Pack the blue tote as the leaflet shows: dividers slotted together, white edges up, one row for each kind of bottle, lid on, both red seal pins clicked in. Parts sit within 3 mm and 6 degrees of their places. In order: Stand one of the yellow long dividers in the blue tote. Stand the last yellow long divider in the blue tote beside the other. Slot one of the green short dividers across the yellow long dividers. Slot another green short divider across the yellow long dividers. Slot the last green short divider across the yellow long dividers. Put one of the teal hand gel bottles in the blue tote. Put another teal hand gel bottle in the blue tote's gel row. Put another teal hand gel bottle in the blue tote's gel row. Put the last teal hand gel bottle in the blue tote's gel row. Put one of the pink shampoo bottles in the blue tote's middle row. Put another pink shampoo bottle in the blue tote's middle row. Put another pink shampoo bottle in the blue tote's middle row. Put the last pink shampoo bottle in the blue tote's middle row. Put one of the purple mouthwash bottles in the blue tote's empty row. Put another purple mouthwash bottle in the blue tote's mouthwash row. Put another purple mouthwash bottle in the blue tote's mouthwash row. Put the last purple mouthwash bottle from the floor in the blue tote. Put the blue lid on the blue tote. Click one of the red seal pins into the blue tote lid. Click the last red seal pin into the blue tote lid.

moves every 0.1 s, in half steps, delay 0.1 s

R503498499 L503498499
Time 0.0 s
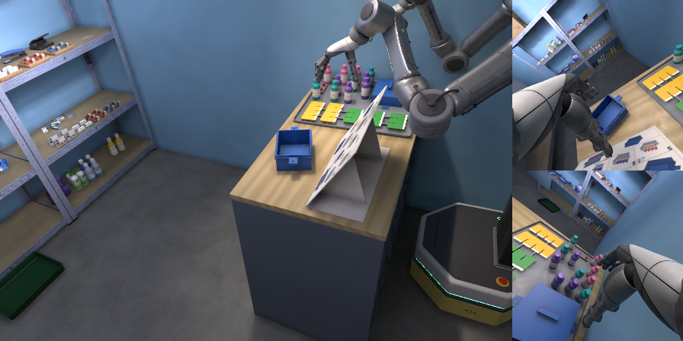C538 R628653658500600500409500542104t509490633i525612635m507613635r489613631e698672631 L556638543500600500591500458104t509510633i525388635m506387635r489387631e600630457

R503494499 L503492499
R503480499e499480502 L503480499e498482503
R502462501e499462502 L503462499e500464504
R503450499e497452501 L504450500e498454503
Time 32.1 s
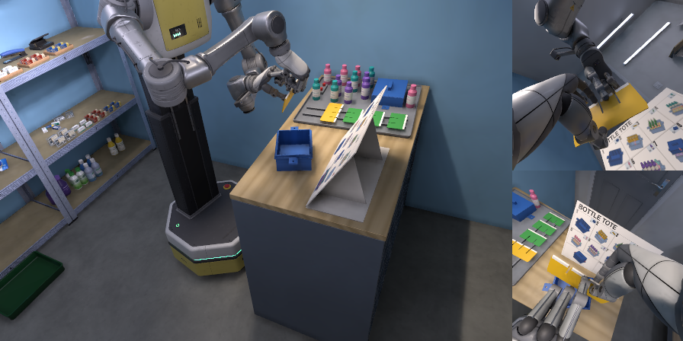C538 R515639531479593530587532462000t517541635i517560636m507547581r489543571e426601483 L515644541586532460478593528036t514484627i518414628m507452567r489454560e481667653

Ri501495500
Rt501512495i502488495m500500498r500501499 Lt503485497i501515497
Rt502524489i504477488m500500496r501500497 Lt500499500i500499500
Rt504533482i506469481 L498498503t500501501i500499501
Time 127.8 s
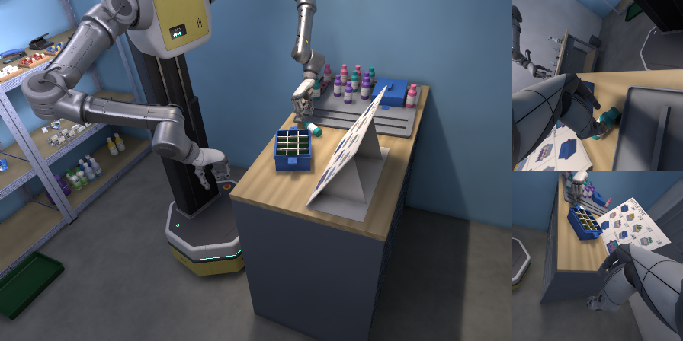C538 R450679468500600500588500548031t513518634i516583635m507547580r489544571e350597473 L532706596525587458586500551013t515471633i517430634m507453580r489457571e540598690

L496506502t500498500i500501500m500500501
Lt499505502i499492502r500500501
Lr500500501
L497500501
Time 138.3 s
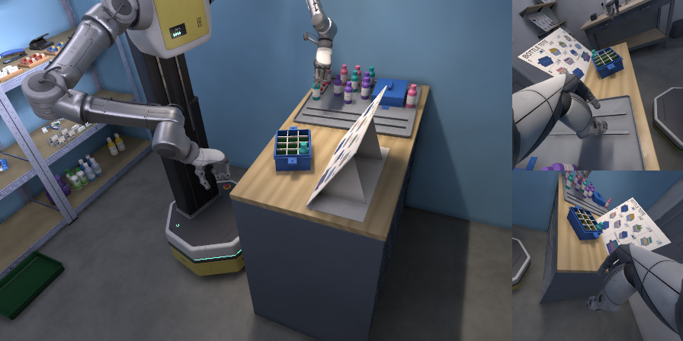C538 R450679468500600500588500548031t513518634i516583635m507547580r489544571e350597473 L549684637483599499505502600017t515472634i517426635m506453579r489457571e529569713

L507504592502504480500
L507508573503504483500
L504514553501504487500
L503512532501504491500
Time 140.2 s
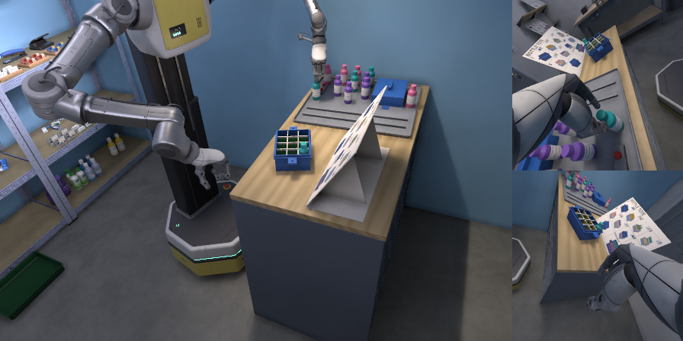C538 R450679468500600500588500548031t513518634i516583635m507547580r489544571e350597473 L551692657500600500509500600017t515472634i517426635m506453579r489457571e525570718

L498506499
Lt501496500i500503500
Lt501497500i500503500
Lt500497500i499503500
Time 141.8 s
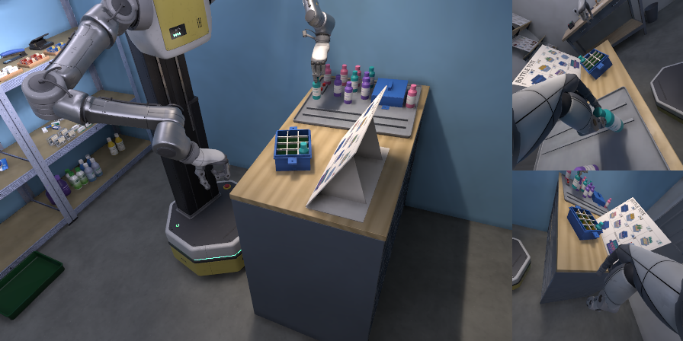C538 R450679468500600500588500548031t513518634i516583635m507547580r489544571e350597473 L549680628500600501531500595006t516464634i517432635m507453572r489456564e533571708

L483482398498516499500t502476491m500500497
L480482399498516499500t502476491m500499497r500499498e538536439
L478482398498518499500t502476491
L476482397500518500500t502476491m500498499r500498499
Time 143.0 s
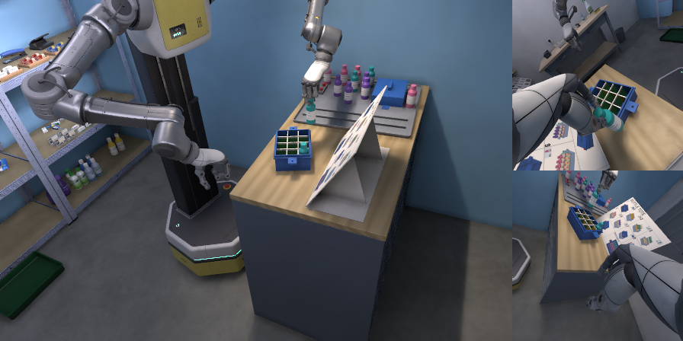C538 R450679468500600500588500548031t513518634i516583635m507547580r489544571e350597473 L533670562500600500564500577007t516464634i517432635m507451568r489453560e550591659

L463484407498516499500t502476491
L466492418498516499500t502476491
L473502431500514500500t502476491
L482512455500512500500t502476491
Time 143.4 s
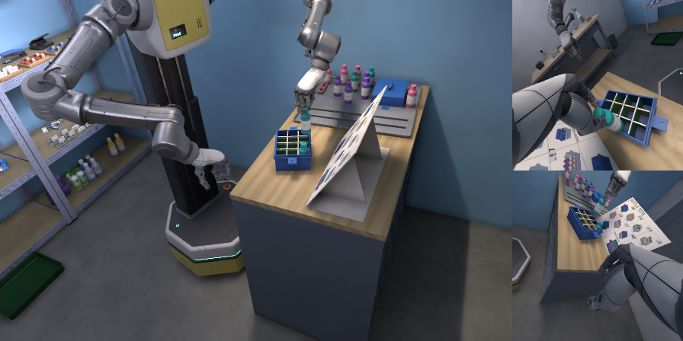C538 R450679468500600500588500548031t513518634i516583635m507547580r489544571e350597473 L526668542500600500574500568007t516464634i517432635m507451568r489453560e549595640

L489520475498508499500t502476491
L495514493498504499500t502476491
Lt502476491
Lt502476491
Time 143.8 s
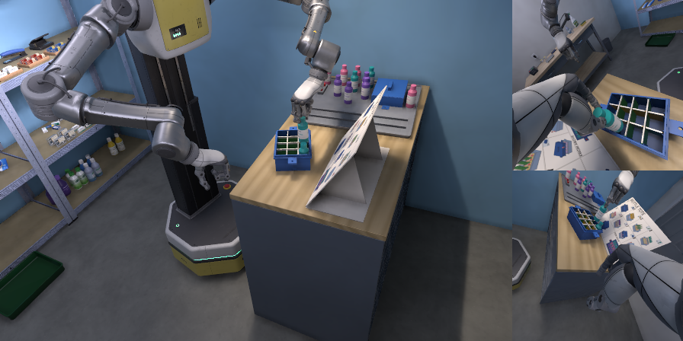C538 R450679468500600500588500548031t513518634i516583635m507547580r489544571e350597473 L524672537500600501577500564007t516464634i517432635m507451568r489453560e548597635

Lt502476491
Lt502476491
Lt502476491
L501498503t502476491
Lt503476491
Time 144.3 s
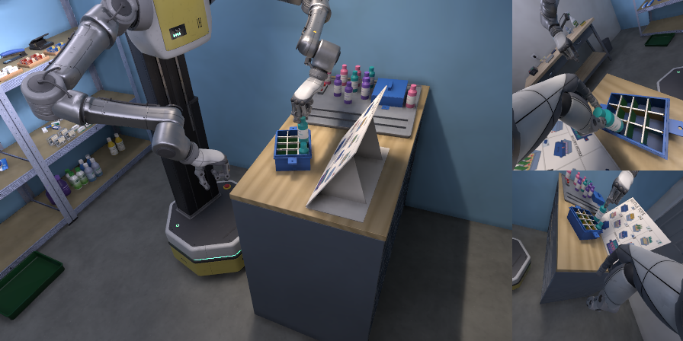C538 R450679468500600500588500548031t513518634i516583635m507547580r489544571e350597473 L524672537500600500577500564007t516464634i517432635m507451568r489453560e548597635

L500498504t503476491
L500498504t503476491
Lt503476491
Lt503476491
L501502503497500501500t503476491
L501510505496502502500t503476491
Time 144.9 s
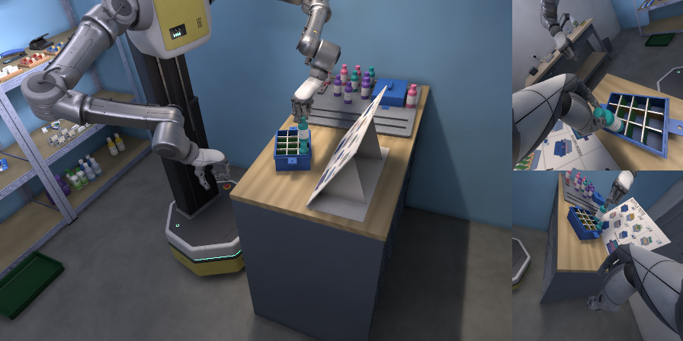C538 R450679468500600500588500548031t513518634i516583635m507547580r489544571e350597473 L524672537500600500577500564007t516464634i517432635m507451568r489453560e548598635

L500516507495500504500t503476491
L500520504496500502500t503476491e496512500
L501522503497500501500t503476491e495510493
L501524503t503476491
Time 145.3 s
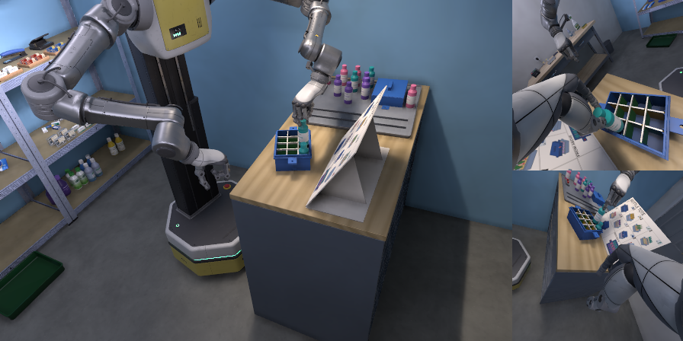C538 R450679468500600500588500548031t513518634i516583635m507547580r489544571e350597473 L524677537498600497577503563007t516464634i517432635m507451568r489453560e547600636

L498530503t503476491
L498540503t503476491
L498546503t503476491
L501548503t503476491
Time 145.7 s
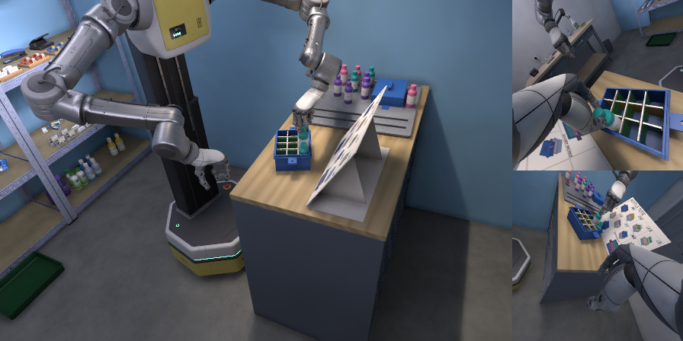C538 R450679468500600500588500548031t513518634i516583635m507547580r489544571e350597473 L524685537498600497577503563007t516464634i517432635m507451568r489453560e545605635

L499542502t503476491
L498532503t503476491
L498522503t503476491
Lt503476491
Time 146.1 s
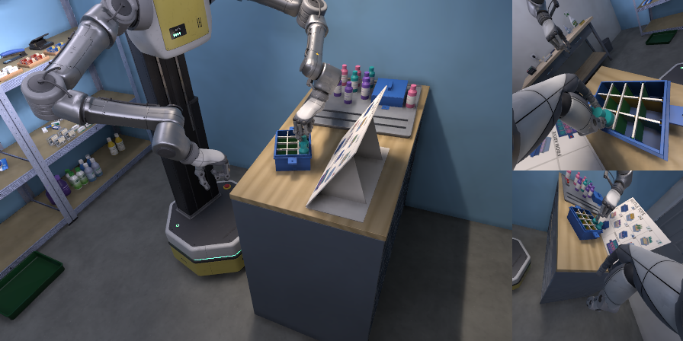C538 R450679468500600500588500548031t513518634i516583635m507547580r489544571e350597473 L524693537498600497577503563007t516464634i517432635m507451568r489453560e543610633

L501500503t501488496i501512496
Lt500501500i500501500
Li500499500
hold
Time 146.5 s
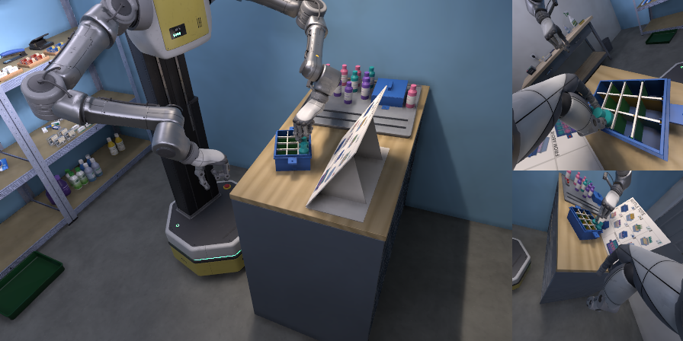C538 R450679468500600500588500548031t513518634i516583635m507547580r489544571e350597473 L524694537498600497577503563010t516467634i517430635m507451568r489453560e543610633

Lt500500499i500499500
Lt500501500
Lt499503500i500497500
hold
hold
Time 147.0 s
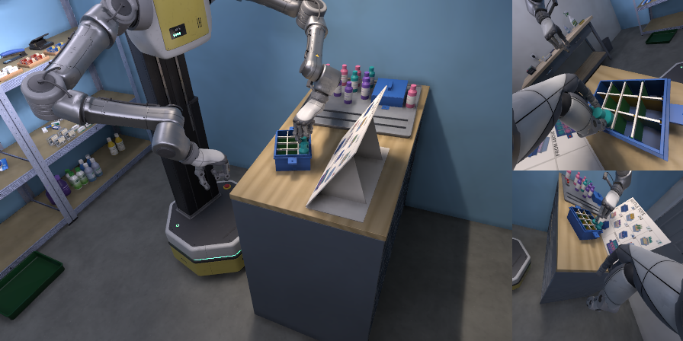C538 R450679468500600500588500548031t513518634i516583635m507547580r489544571e350597473 L524694537498600497577503563014t515469634i517427635m507451568r489453560e543610633

Lt500503500m500501504r500502504
Lm500502508r500501506
Lm500502508r500501506
Lm500502505r500501506
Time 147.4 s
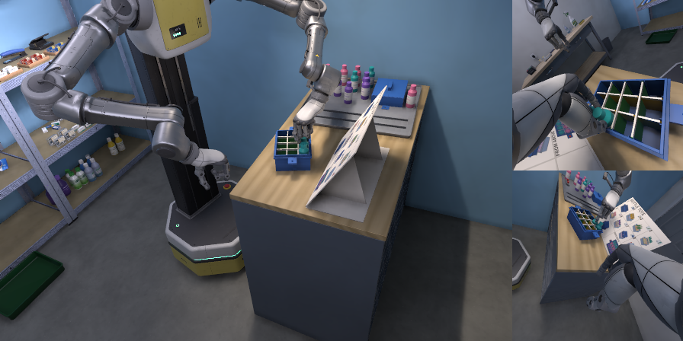C538 R450679468500600500588500548031t513518634i516583635m507547580r489544571e350597473 L524694537498600497577503563016t515471634i517426635m507453575r489455566e543610633

Li499500500m500501504r500502505
Lm500500502
L500484504500496500500m500500502
L501460505500492500500m500499502r500500501e513474510
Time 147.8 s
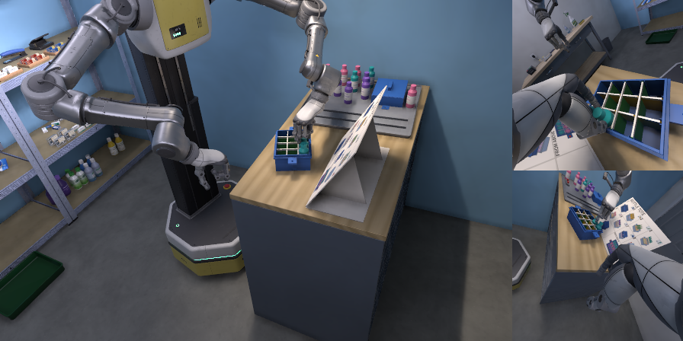C538 R450679468500600500588500548031t513518634i516583635m507547580r489544571e350597473 L524693537498600497576503564016t515472634i516426635m507454578r489457571e543610634

L509450524500484500500
L528456555500476500500t500501501
L544470580500472500500
L550486593499474502500
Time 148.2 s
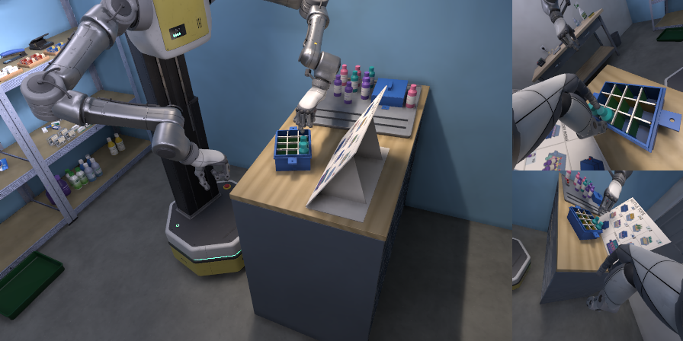C538 R450679468500600500588500548031t513518634i516583635m507547580r489544571e350597473 L530684547499600497565502576017t515472634i516426635m507453580r489456571e548602648

L553498597499476502500e504476590
L553502597502476501500
L551500596502474501500
L552500594502474501500
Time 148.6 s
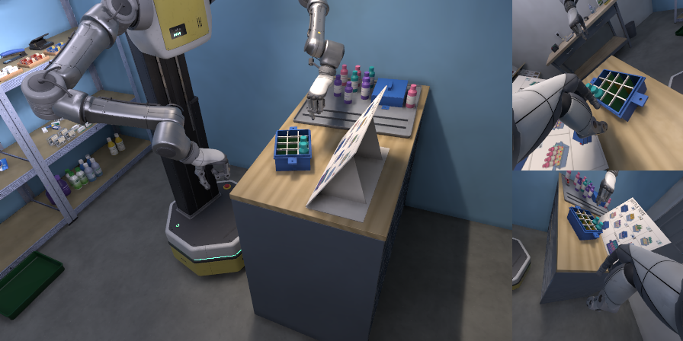C538 R450679468500600500588500548031t513518634i516583635m507547580r489544571e350597473 L542683567499600497550503587017t515473635i516426635m507453580r489456571e547596668

L553500597502476501500
L551500596500476500500
L552500594500476500500e485468563
L552500594502476501500
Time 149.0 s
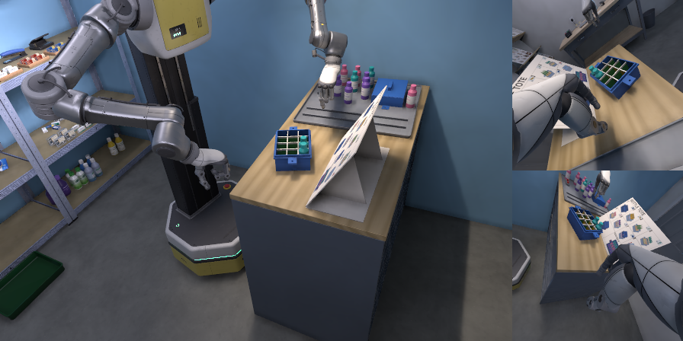C538 R450679468500600500588500548031t513518634i516583635m507547580r489544571e350597473 L553684588499600497533503594017t515473635i516426635m507453580r489456571e544590685

L552498594503474499500
L552500594503474499500
L552500594500476500500
L551500596500476500500
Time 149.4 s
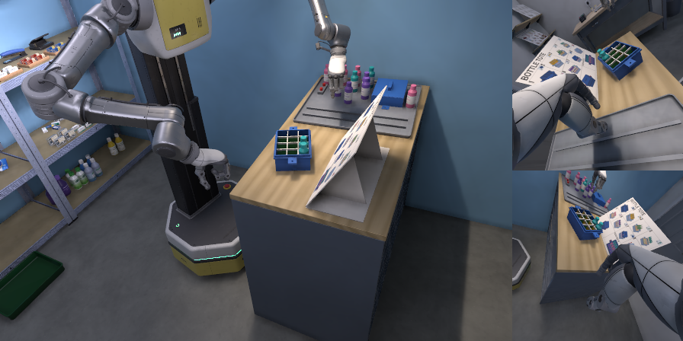C538 R450679468500600500588500548031t513518634i516583635m507547580r489544571e350597473 L565684608500600498515502599017t515473635i516426635m507453580r489456571e539583698

L552498594500476500500
L552498594503474499500e482478531
L552500594503474499500e486476524
L552500594502476501500
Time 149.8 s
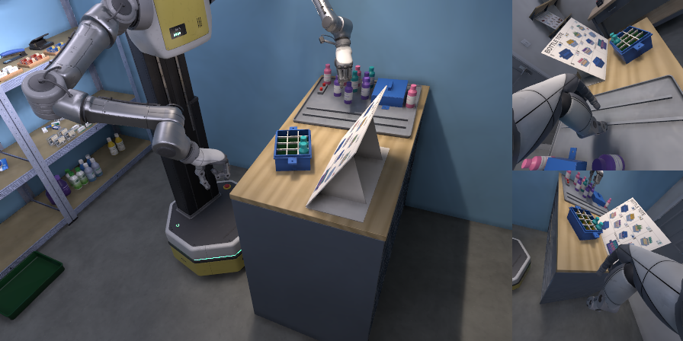C538 R450679468500600500588500548031t513518634i516583635m507547580r489544571e350597473 L577684628500600499496501600017t515473635i516426635m507453580r489456571e535578706

L553498593500476500500
L552498594500474500500
L551500596503474499500
L550500593503476499500
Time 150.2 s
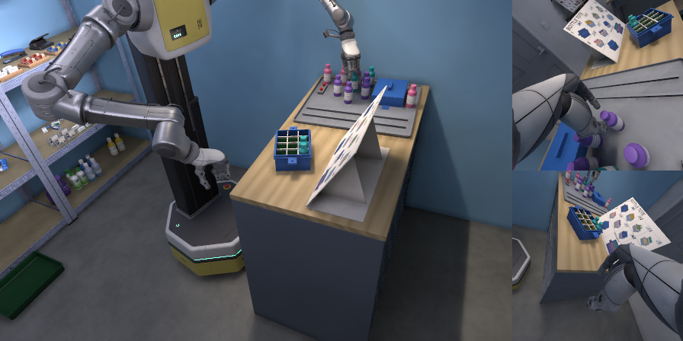C538 R450679468500600500588500548031t513518634i516583635m507547580r489544571e350598473 L588684649500600499477501597017t515473635i516426635m507453580r489456571e531576711

L547502587502478501500
L541504577500478500500
L532508560501482498500
L522512542503486499500
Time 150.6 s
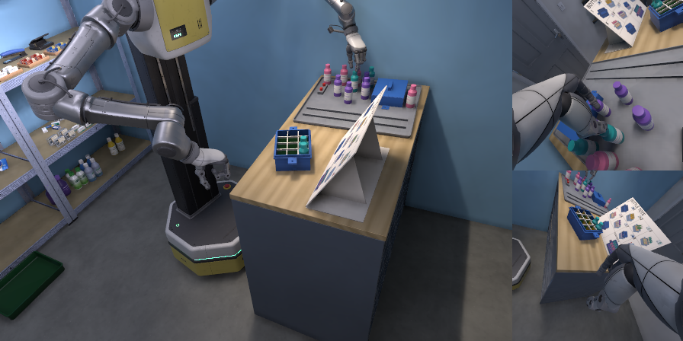C538 R450679468500600500588500548031t513518634i516583635m507547580r489544571e350598473 L598685665500600499462501593017t515473635i516426635m507453580r489456571e529579714

L511512525503490499500e504506493
hold
hold
L496498500500500500500
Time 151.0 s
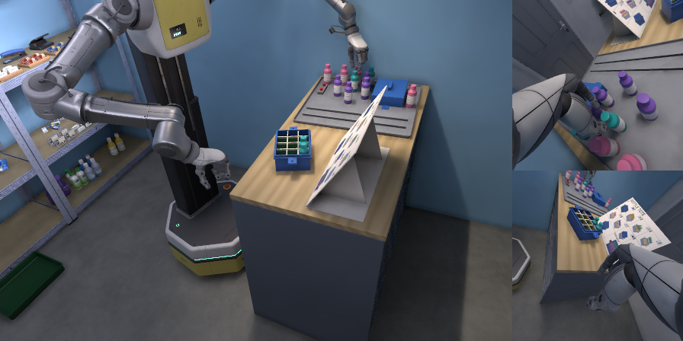C538 R450679468500600500588500548031t513518634i516583635m507547580r489544571e350597473 L600687668500600500458500591017t515473635i516426635m507453580r489456571e529580713

hold
hold
L497498501
hold
L497498498
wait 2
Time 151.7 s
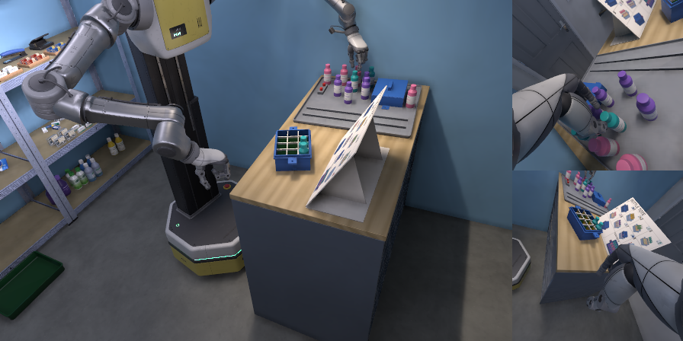C538 R450679468500600500588500548031t513518634i516583635m507547580r489544571e350597473 L600687668500600500458500591017t515473635i516426635m507453580r489456571e529580713

hold
L496510500
L496522500
L497528501
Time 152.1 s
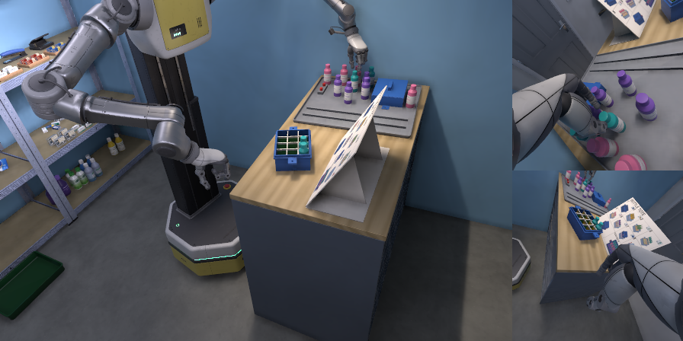C538 R450679468500600500588500548031t513518634i516583635m507547580r489544571e350597473 L599690668500600500458500591017t515473635i516426635m507453580r489456571e529582713

L498524503t501497500i500502500
L496516500t501494500i500505500
L497504501t501494500i500505500
Lt501495500i500505500
